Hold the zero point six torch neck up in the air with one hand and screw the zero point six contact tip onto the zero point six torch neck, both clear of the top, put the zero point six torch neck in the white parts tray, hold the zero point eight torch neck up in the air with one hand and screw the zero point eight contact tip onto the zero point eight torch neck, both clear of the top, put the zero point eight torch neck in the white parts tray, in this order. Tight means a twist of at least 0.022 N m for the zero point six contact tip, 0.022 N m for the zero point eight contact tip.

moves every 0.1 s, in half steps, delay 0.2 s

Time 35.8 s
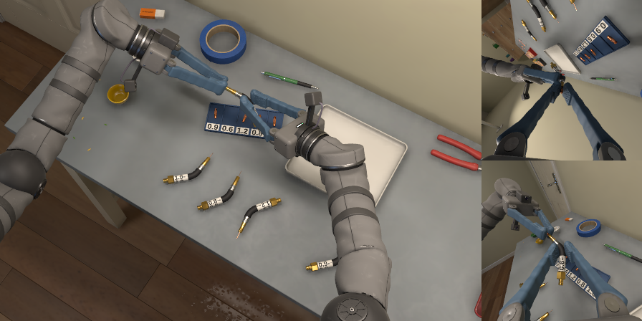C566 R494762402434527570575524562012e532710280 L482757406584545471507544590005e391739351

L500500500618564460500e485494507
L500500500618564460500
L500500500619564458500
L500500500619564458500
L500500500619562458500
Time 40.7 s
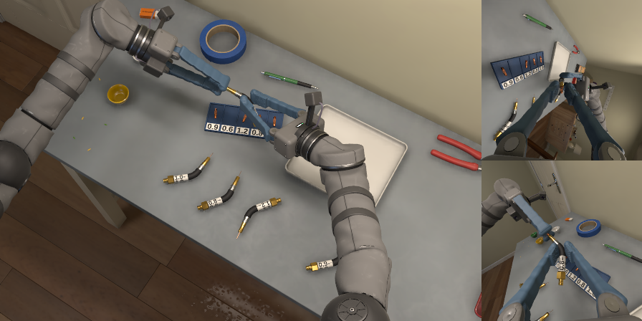C566 R494762402434527570575524562012e532710280 L482757406584546472545411492013e384736354

L500500500382436540500
L501500498382436540500
L500500500380436539500e517508493
L500500500382436540500e520508492
L500500500381436542500e521506491
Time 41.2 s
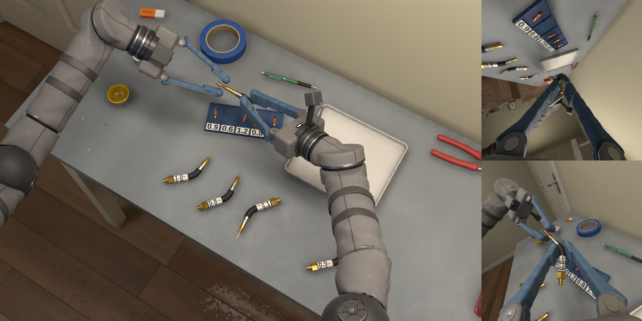C566 R494762402434527570575524562012e532710280 L483757406584546472547461579013e387738352

L500500500381438542500
L500500500382436540500
L500500500382436540500
L501500498382436540500
L500502500387440537500e521504491
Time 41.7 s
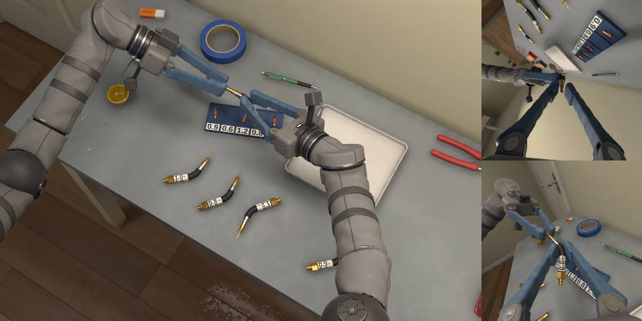C566 R494762402434527570575524562012e532710280 L482757406584546472501551586013e391739351

L500502500420458526500
L500500500458478514500
L500500500
hold
hold
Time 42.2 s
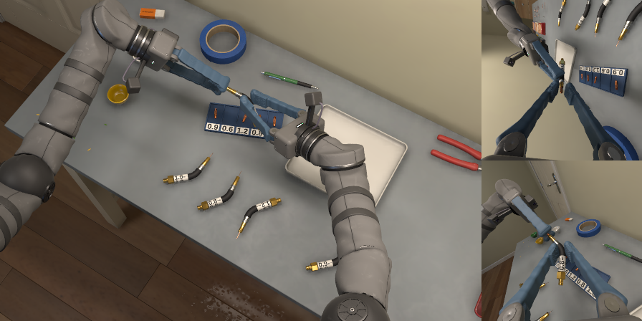C566 R494762402434527570575524562012e532710280 L482757406585545472462589526013e394740349

L500500500502502501487
L500500500503502500500
L500500500519510494500
L500500500539520487500
L500500500569538476500
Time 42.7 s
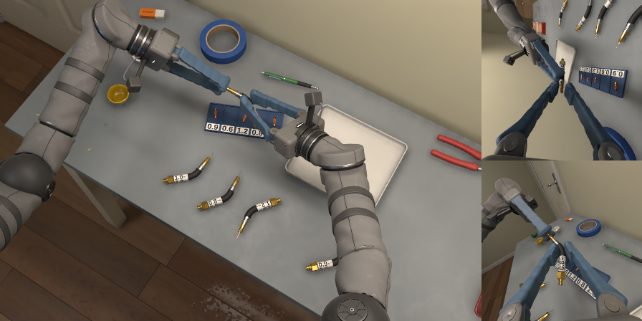C566 R494762402434527570575524562012e532710280 L483757406584546471461588526013e394740349

L500500500593552467500
L500500500610560461500
L500498500617562459500e485496507
L500498500618562460500e486496505
L500500500618564460500e488496506
